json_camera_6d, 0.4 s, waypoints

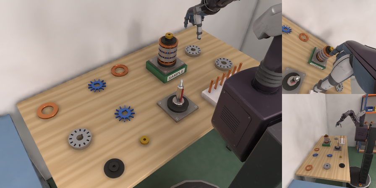R 187 -232 850, 0 70 72, -40 -66 64, 54, tips 13 -6 104, 13 84 105, 5 37 63, -9 34 57, -18 33 51. Base. Camera 891, 0 -69 -72
{"arm": {"position": [0.187, -0.232, 0.850], "rotation": [-0.916, 0.285, -0.280, -0.400, -0.659, 0.637], "gripper": 0.054, "thumb": [0.013, -0.006, 0.104], "index": [0.013, 0.084, 0.105], "middle": [0.005, 0.037, 0.063], "ring": [-0.009, 0.034, 0.057], "little": [-0.018, 0.033, 0.051]}, "base": [0.000, 0.000, 0.000]}

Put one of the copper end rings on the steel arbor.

{"arm": {"position": [0.159, -0.246, 0.923], "rotation": [-0.937, 0.185, -0.295, -0.337, -0.690, 0.640], "gripper": 0.028, "thumb": [0.013, 0.011, 0.093], "index": [0.013, 0.069, 0.094], "middle": [0.005, 0.037, 0.063], "ring": [-0.009, 0.034, 0.056], "little": [-0.018, 0.032, 0.051]}, "base": [0.000, 0.000, 0.000]}
